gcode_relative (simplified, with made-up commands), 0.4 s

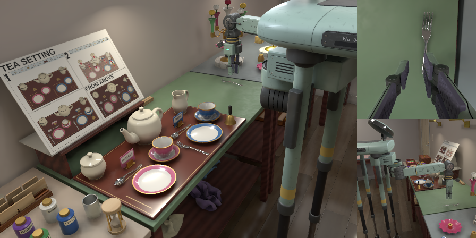R 682 -337 80, 0 1 -100, 8 -100 -1, 24. Base. Camera -219 843 643, 66 -57 -49, -69 -72 -9

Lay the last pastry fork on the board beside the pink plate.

G91 G1 X5.2 Y-15.0 Z-14.0 A-0.2 B0.1 C-0.9 S23.9
